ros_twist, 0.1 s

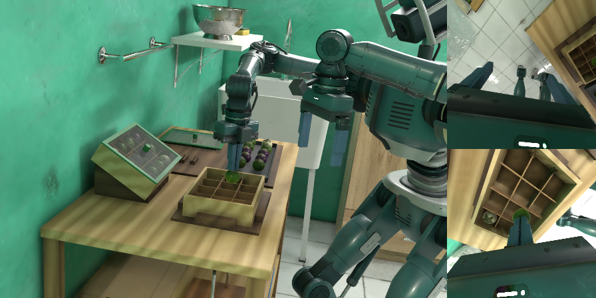R 510 -96 885, -2 0 -100, -98 -19 2, 2. L 476 223 1030, 0 0 -100, 0 -100 0, 110. Base. Camera 1053 1034 1318, -39 -87 -30, -92 38 9

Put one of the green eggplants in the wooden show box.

right_twist: {linear: {x: 0.131, y: 0.143, z: -0.060}, angular: {x: 0.00, y: 0.00, z: 0.00}}
right_gripper: {position: 0.000}
left_twist: {linear: {x: 0.000, y: 0.000, z: 0.000}, angular: {x: 0.00, y: 0.00, z: 0.00}}
left_gripper: {position: 0.110}
cmd_vel: {linear: {x: 0.000, y: 0.000}, angular: {z: 0.00}}
